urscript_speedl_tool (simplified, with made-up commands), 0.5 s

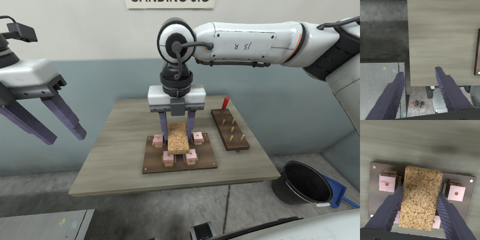R -8 305 248, 0 100 1, 100 0 7, 61. L -280 231 184, 0 100 0, 98 0 21, 57. Base. Head -12 44. Camera 369, 0 69 72, 100 0 0

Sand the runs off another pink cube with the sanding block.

right: speedl(in_tool([-0.033, 0.000, -0.002, 0.00, 0.00, 0.00]), a=5)
right: rq_move(194)
left: speedl(in_tool([0.000, 0.000, 0.000, 0.00, 0.00, 0.00]), a=5)
left: rq_move(141)
set_base([0.000, 0.000, 0.000])
set_head([0.00, 0.00])
